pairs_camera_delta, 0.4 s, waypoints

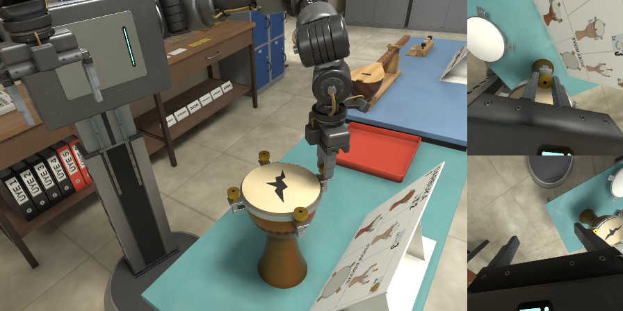R -305 -90 595, 10 82 57, 79 -41 45, 110. L 208 27 751, 10 82 57, 16 55 -82, 27. Base. Camera 780, -10 -82 -57

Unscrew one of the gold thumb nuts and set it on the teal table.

R: position x=+0 y=+0 z=+0 | L: position x=-2 y=+1 z=+0 rotation rx=-5.7 ry=-46.4 rz=-32.1 grip=-6 | base forward=+0 left=+0 turn_left=+0.0
